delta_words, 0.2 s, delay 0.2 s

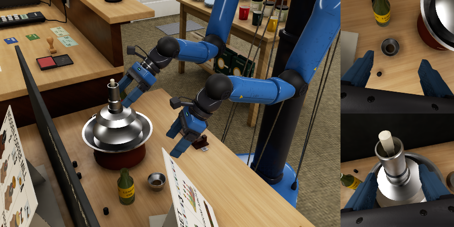R -156 531 862, -69 61 -39, -49 0 87, 73. L 15 604 718, -54 84 -7, -13 0 99, 80. Base. Camera 769, 0 57 82, 100 -1 0

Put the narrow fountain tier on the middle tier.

R right 23 up 15 away 47 tipaway 4 cw 2 tipright 6 L up 1 B500500500
